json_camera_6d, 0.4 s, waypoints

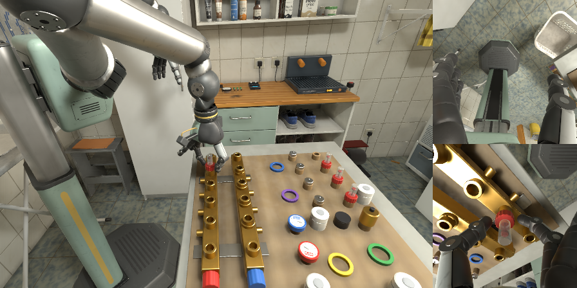R -19 58 645, 5 85 52, -77 -30 56, 37, tips 0 -28 145, 23 102 130, 0 26 146, -23 99 133. L -208 -288 960, 4 85 52, 71 34 -61, 126, tips 0 76 145, 23 -74 147, 0 -74 147, -23 -74 147. Base. Camera 482, -4 -85 -52
{"right": {"position": [-0.019, 0.058, 0.645], "rotation": [-0.639, 0.428, -0.639, -0.768, -0.304, 0.564], "gripper": 0.037, "thumb": [0.000, -0.028, 0.145], "index": [0.023, 0.102, 0.130], "middle": [0.000, 0.026, 0.146], "ring": [-0.023, 0.099, 0.133]}, "left": {"position": [-0.208, -0.288, 0.960], "rotation": [0.698, -0.396, 0.596, 0.715, 0.339, -0.612], "gripper": 0.126, "thumb": [0.000, 0.076, 0.145], "index": [0.023, -0.074, 0.147], "middle": [0.000, -0.074, 0.147], "ring": [-0.023, -0.074, 0.147]}, "base": [0.000, 0.000, 0.000]}

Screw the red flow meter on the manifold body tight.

{"right": {"position": [-0.020, 0.057, 0.645], "rotation": [-0.655, 0.421, -0.627, -0.754, -0.314, 0.577], "gripper": 0.025, "thumb": [0.000, -0.022, 0.145], "index": [0.023, 0.102, 0.130], "middle": [0.000, 0.020, 0.146], "ring": [-0.023, 0.103, 0.128]}, "left": {"position": [-0.208, -0.288, 0.960], "rotation": [0.698, -0.395, 0.597, 0.715, 0.339, -0.612], "gripper": 0.126, "thumb": [0.000, 0.076, 0.145], "index": [0.023, -0.074, 0.147], "middle": [0.000, -0.074, 0.147], "ring": [-0.023, -0.074, 0.147]}, "base": [0.000, 0.000, 0.000]}
